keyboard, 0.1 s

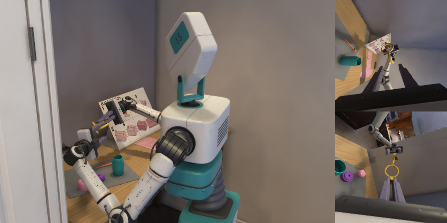R -318 649 1642, -42 12 -90, -40 -91 7, 9. L -281 625 1479, 24 1 97, -18 -98 6, 55. Base. Camera 913, 1 33 94, 100 -2 0

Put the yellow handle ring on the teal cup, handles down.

R> d1 r6 w2 q1 j3 x9 L> r2 w4 l1
